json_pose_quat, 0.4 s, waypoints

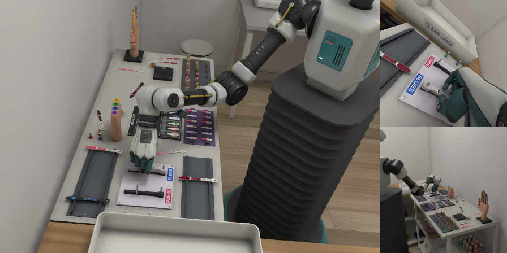R 598 -247 26, 0 0 -100, 76 65 0, 4, tips 18 33 106, 19 60 108, 7 44 69, -10 41 61, -22 40 55. Base. Camera 1146 337 854, -61 -49 -63, -69 72 11
{"arm": {"position": [0.598, -0.247, 0.026], "rotation": [0.001, 0.417, 0.909, 0.002], "gripper": 0.004, "thumb": [0.018, 0.033, 0.106], "index": [0.019, 0.060, 0.108], "middle": [0.007, 0.044, 0.069], "ring": [-0.010, 0.041, 0.061], "little": [-0.022, 0.040, 0.055]}, "base": [0.000, 0.000, 0.000]}

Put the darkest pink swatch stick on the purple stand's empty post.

{"arm": {"position": [0.597, -0.249, 0.051], "rotation": [0.000, 0.427, 0.904, -0.004], "thumb": [0.018, 0.034, 0.106], "index": [0.018, 0.061, 0.108], "middle": [0.007, 0.044, 0.074], "ring": [-0.010, 0.040, 0.065], "little": [-0.022, 0.040, 0.058]}}
